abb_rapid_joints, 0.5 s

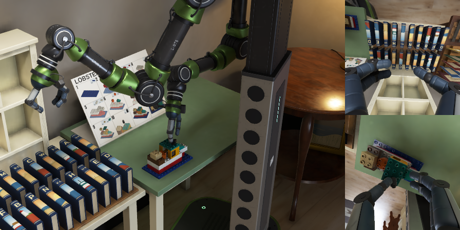R joints -70 -7 101 24 -58 143, 179 175 861, -1 4 -100, 19 -98 -5, 37, tips 0 -31 148, 12 23 146, -12 23 147. L joints 43 21 114 -18 -98 -160, 424 584 1128, 0 0 -100, 33 95 0, 42, tips 0 30 130, 12 -29 130, -12 -29 130. Torso joints 731. Base. Camera -534 1718 1967, 36 -78 -51, -91 -42 1
T_ROB_R: MoveAbsJ [-70.3,-6.9,100.7,24.1,-57.8,142.7], vmax, fine, tool0;
T_ROB_R: g_MoveTo 37.2;
T_ROB_R: Set_thumb [0.0,-31.3,147.9];
T_ROB_R: Set_index [11.5,22.9,146.5];
T_ROB_R: Set_middle [-11.5,23.0,146.6];
T_ROB_L: MoveAbsJ [42.8,20.7,114.5,-17.7,-98.2,-160.2], vmax, fine, tool0;
T_ROB_L: g_MoveTo 41.6;
T_ROB_L: Set_thumb [0.0,29.9,129.9];
T_ROB_L: Set_index [11.5,-28.7,130.4];
T_ROB_L: Set_middle [-11.5,-28.8,130.5];
Set_torso [730.8];
Set_base [0.0,0.0,0.0];

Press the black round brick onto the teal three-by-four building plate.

T_ROB_R: MoveAbsJ [-71.1,-5.4,104.9,20.8,-64.7,146.7], vmax, fine, tool0;
T_ROB_R: g_MoveTo 31.4;
T_ROB_R: Set_thumb [0.0,-25.0,145.8];
T_ROB_R: Set_index [11.5,23.0,146.4];
T_ROB_R: Set_middle [-11.5,23.1,146.6];
T_ROB_L: MoveAbsJ [42.8,20.7,114.6,-17.7,-98.4,-160.3], vmax, fine, tool0;
T_ROB_L: g_MoveTo 42.1;
T_ROB_L: Set_thumb [0.0,29.8,129.8];
T_ROB_L: Set_index [11.5,-28.8,130.2];
T_ROB_L: Set_middle [-11.5,-28.8,130.1];
Set_base [0.1,0.0,0.0];
